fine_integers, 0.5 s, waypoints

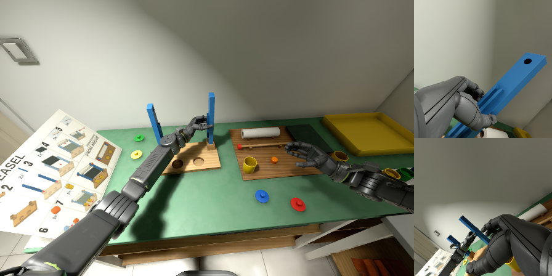R 446 -277 240, 1 100 0, 100 -1 0, 62, tips 13 2 104, 18 77 106, 3 77 106, -10 77 102, -23 77 91. L 676 -14 181, 13 -99 0, -99 -13 -9, 30, tips 15 -16 105, 17 -60 106, 3 -59 105, -10 -58 102, -23 -57 92. Base. Head 0 45. Camera 135 -2 626, 71 0 -71, 0 -100 0
44559,-27726,24035,-12220,-12038,-12132,6246,1297,164,10442,1812,7665,10582,315,7675,10574,-1028,7703,10202,-2275,7688,9103,67607,-1406,18121,12666,-12171,13745,3030,1523,-1627,10474,1694,-5963,10581,343,-5872,10548,-1021,-5801,10207,-2268,-5682,9162,0,0,0,6,7845

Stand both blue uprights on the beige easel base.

44551,-27731,24041,-12232,-12057,-12116,6244,1308,213,10442,1817,7737,10578,318,7690,10575,-1025,7719,10202,-2302,7792,9084,67589,-1436,14861,12685,-12167,13750,1532,1614,-4189,9763,1748,-4803,10343,327,-5008,10332,-1068,-5558,10162,-2266,-5735,9158,-2,-5,1,-14,7849
